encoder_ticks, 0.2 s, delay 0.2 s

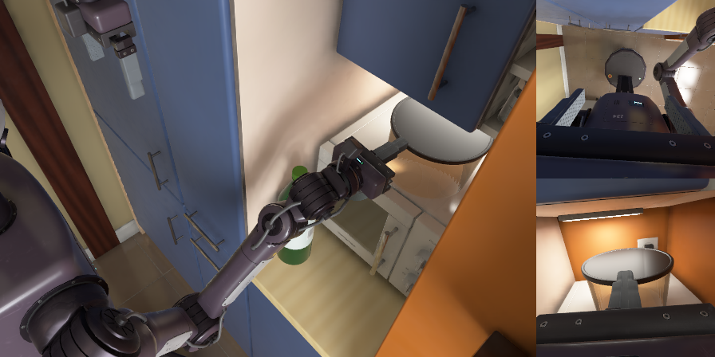R joints 30 -9 5 111 9 -49 -17, 687 -261 433, 99 -11 0, -11 -99 0, 0. L joints 169 16 -124 79 45 115 -82, 306 23 634, 0 0 -100, 0 -100 0, 110. Torso joints 832. Camera 117 -536 1040, 42 48 -77, 75 -66 0
2387,1945,2103,3316,2156,1491,1849,0,3975,2227,636,2945,2565,3358,1117,110,832

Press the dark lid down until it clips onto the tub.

2352,1937,2114,3313,2123,1547,1865,0,3976,2227,635,2945,2566,3358,1117,110,832
